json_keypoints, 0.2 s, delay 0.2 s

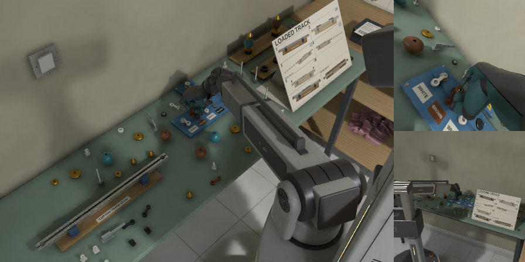R 558 -458 30, -1 1 -100, 100 -9 -1, 3, tips 18 31 104, 18 65 105, 6 34 81, -9 31 73, -18 31 65. Base. Camera 94 598 1203, 26 -62 -74, -92 -39 0
{"arm": {"points": [559.8, -459.1, 149.8, 546.9, -457.1, 30.0, 569.8, -459.1, 29.7], "thumb": [17.7, 31.2, 103.8], "index": [17.9, 64.7, 104.9], "middle": [6.5, 33.8, 80.8], "ring": [-8.5, 30.6, 72.8], "little": [-18.0, 30.9, 65.2]}, "base": [0.0, 0.0, 0.000]}

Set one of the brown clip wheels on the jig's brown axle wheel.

{"arm": {"points": [559.8, -458.6, 144.1, 547.7, -456.8, 24.2, 569.2, -458.7, 24.0], "thumb": [17.7, 32.3, 103.1], "index": [18.3, 63.0, 104.0], "middle": [6.4, 33.9, 81.1], "ring": [-8.7, 30.7, 72.0], "little": [-17.3, 31.1, 65.8]}, "base": [0.0, 0.1, 0.000]}
